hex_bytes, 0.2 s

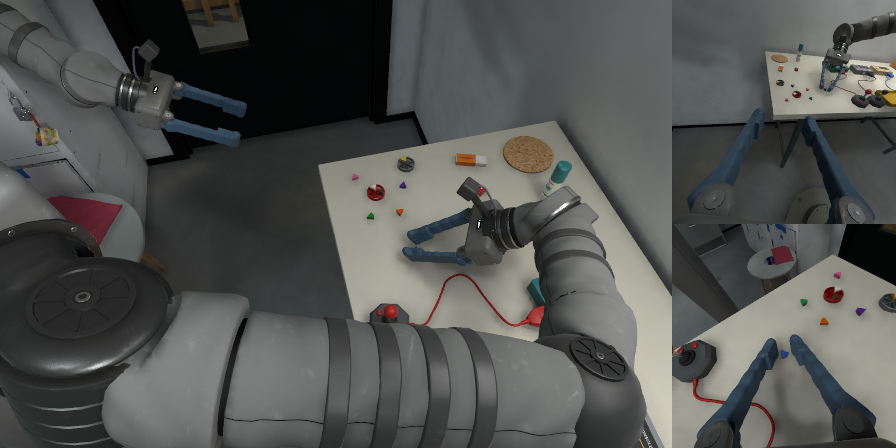R 105 708 410, -73 64 24, 31 0 95, 20. L -220 583 608, 91 41 -4, -4 0 -100, 60. Camera 727, -5 84 54, 100 5 0

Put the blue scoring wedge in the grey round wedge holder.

81E8017E6800800800D72800800800800800800842
